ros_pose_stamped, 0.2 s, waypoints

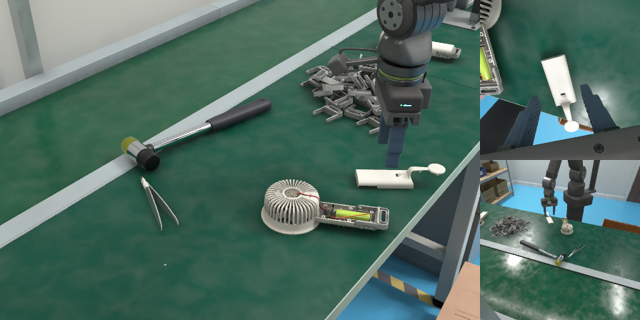R 357 178 67, 0 0 -100, 99 -14 0, 56. Camera -392 491 573, 82 -9 -56, -11 -99 -1
pose: {position: {x: 0.3570, y: 0.1777, z: 0.0669}, orientation: {x: 0.756, y: 0.655, z: 0.001, w: 0.001}}
gripper: {position: 0.0555}

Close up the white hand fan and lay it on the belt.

pose: {position: {x: 0.3567, y: 0.1755, z: 0.0509}, orientation: {x: 0.755, y: 0.656, z: 0.001, w: 0.001}}
